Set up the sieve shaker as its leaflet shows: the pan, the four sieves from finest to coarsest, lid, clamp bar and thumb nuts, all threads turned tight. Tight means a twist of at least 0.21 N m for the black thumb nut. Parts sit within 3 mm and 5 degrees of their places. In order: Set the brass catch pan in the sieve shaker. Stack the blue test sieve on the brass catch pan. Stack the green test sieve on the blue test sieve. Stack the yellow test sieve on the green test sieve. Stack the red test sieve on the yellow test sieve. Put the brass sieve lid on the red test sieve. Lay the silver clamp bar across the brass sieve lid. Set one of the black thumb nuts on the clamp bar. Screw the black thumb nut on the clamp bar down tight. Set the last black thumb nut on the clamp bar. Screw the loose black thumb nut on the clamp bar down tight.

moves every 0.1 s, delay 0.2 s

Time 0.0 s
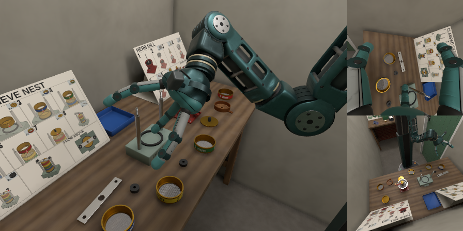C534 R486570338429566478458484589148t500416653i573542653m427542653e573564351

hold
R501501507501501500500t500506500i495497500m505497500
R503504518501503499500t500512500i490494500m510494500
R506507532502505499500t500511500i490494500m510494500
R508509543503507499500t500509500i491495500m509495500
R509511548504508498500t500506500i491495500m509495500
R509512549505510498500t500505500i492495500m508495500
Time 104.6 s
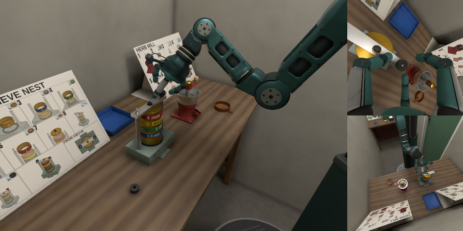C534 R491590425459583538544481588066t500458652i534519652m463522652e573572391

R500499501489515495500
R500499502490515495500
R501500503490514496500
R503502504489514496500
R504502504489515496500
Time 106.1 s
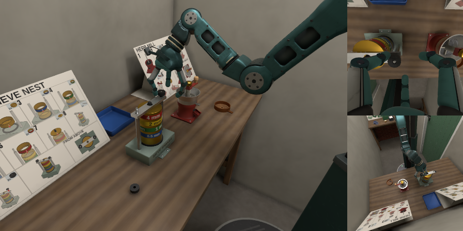C534 R497593430496600508588500548074t500453652i538522652m462522652e564566401

R513501511t500507500
R517501505t500508500
R519500497t500509499
R518500490t500507499
R515500481t500506499
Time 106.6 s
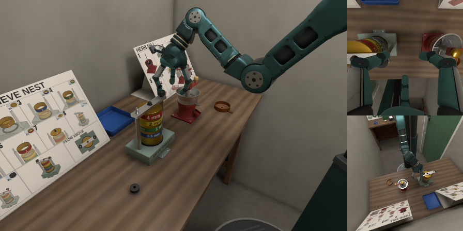C534 R502593436495600508589500546074t500452653i538522652m462522652e566566403

R507499478
R496500480t500498500
R487501486t500496500
R483501495
R483500502t500496501
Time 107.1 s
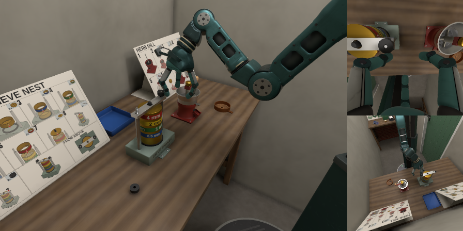C534 R505593427496600508588500547069t500459652i538522652m462522652e570569399

R485499508t500496501
R488499513t500496501
R494500512
hold
R501500503t500502500
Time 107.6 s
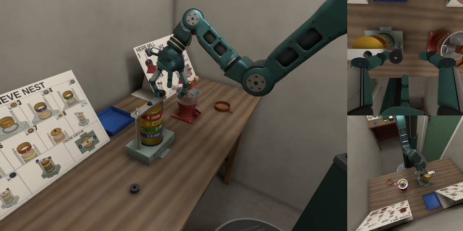C534 R498593428496600508588500548074t500453653i538522652m462522652e565567400

Rt500503500
Rt500504500
R501500503t500505499
R500500508t500506499
R501500513t500506499
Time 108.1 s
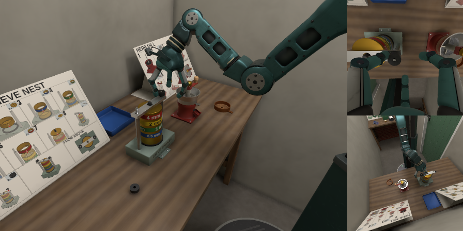C534 R498593428496600508588500548074t500452653i538522652m462522652e565566401

R505500515t500507499
R510500513t500508499
R514500509t500509499
R518500504t500510499
R521500496t500511499
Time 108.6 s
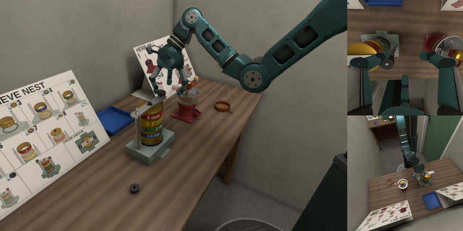C534 R498593434495600508588500547074t500452653i538522652m462522652e565565403

R519500488t500507499
R513500482t500502500
R504500481t500496500
R494501483t500494501
R486501488
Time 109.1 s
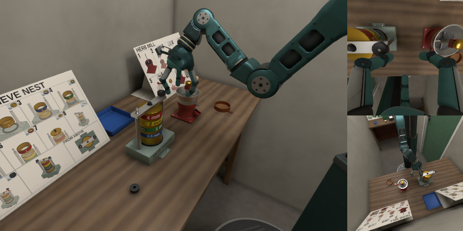C534 R507593430496600508588500547068t500462652i538522652m462522652e570569401

R483500496
R483500503t500497500
R486499510t500496500
R489500515t500497500
R494500517
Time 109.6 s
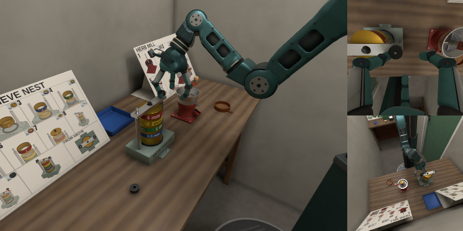C534 R500594426496600507588500548072t500456652i538522652m462522652e567568399

R500500516t500502500
R505500515t500503500
R509500512t500505500
R514500509t500507499
R517501504t500508499
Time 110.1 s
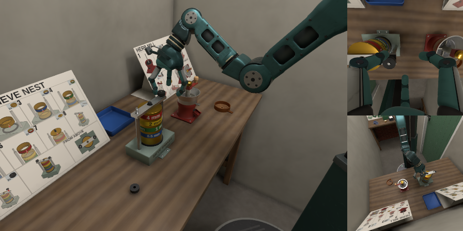C534 R498594433496600508588500548076t500450653i538522652m462522652e564565402

R520501497t500510499
R521500488t500511499
R516500479
R506500477
R494501482t500497500
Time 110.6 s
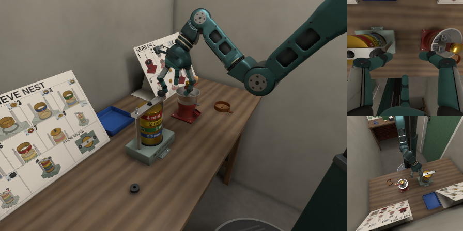C534 R506594433496600508589500546069t500460652i538522652m462522652e569568402

R486501488t500496500
R483501497t500496501
R484500504t500496501
R487499510t500496501
R490500514t500497500
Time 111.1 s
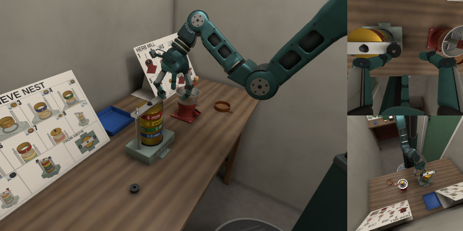C534 R501594425496600507588500548070t500458652i538522652m462522652e568569398

R494501516
R499501517t500502500
R505500516t500504500
R510499513t500505500
R514500508t500507499
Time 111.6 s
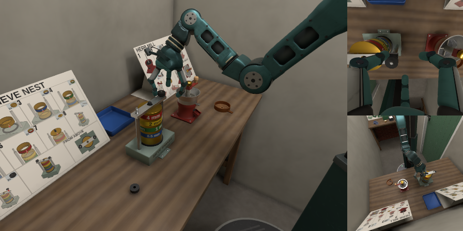C534 R497594432496600507588500548075t500451653i538522652m462522652e564566402

R517501503t500508499
R519501496t500510499
R520500488t500511499
R517501479t500508499
R507500477
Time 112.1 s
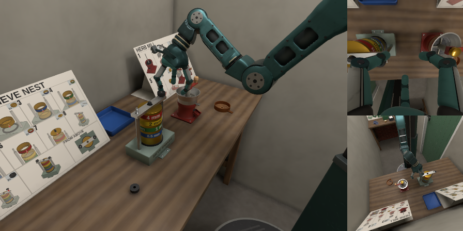C534 R503594436496600508589500546071t500457652i538522652m462522652e567567403

R495500481t500497500
R486501488t500495500
R483501497t500495501
R484500504
R486500510t500495501
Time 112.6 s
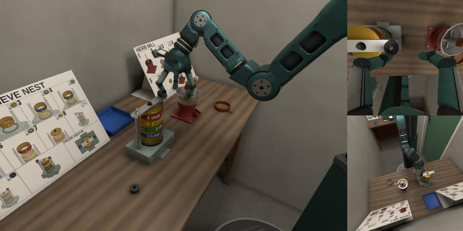C534 R503594425496600508588500548069t500460651i538522652m462522652e569569398

R490500513t500497500
R495500511t500499500
Rt500501500
Rt500503500
hold
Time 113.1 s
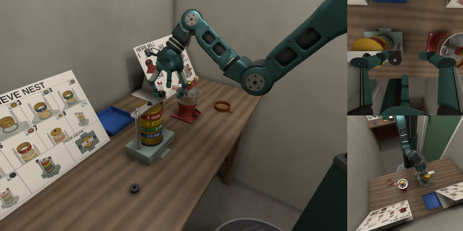C534 R498594428496600507588500548074t500452653i538522652m462522652e565566400

Rt500505500
R501500505
R501501510t500506499
R503500514t500507499
R506500515
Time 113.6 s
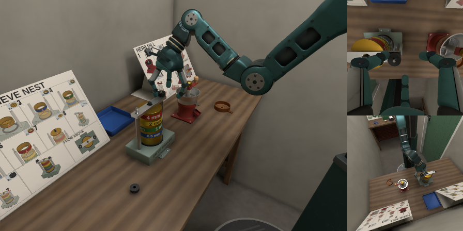C534 R497594429496600508588500548074t500452653i538522652m462522652e565566401

R511500512t500508499
R516500508t500509499
R519501502t500510498
R521501494t500510498
R518500485t500506499
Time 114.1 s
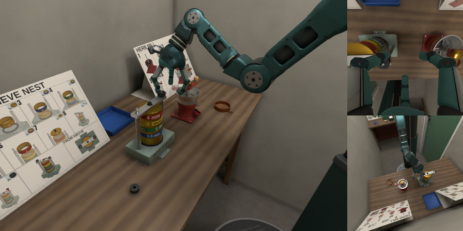C534 R500594435495600508588500547073t500454653i538522652m462522652e566566403

R511500480
R501500481t500496501
R491501485t500494501
R485501491
R483500499t500495501
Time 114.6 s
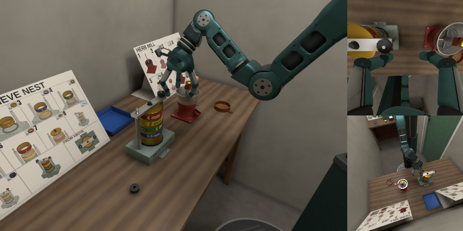C534 R506594428496600508588500547069t500460652i538522652m462522652e570569399

R484499505
R487499512t500495501
R491500515t500498500
R496501516
R501501515t500502500
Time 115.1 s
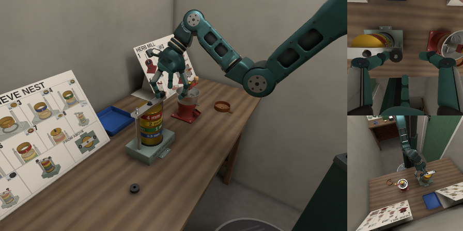C534 R498594427496600508588500548074t500453653i538522652m462522652e566567400

R505500513t500504500
R508499511t500506500
R511500510t500507499
R512500510t500509499
R511498509t500511499
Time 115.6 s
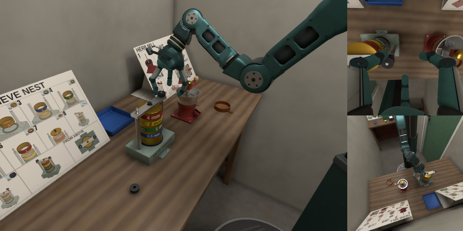C534 R499594434496600508588500548076t500449653i538522652m462522652e565566403

R501498505t500509499
R483500499
R476502487t500498500
R483501473t500496500
R500501469
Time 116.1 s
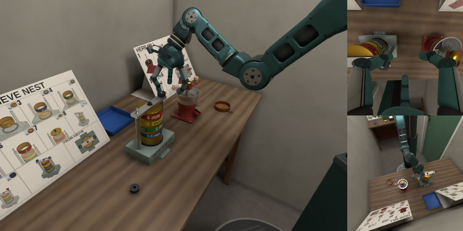C534 R497594436496600508588500547069t500460652i538522652m462522652e564564405

R517500476t500498500
R521499489
R512499503
R501500511
R494501512
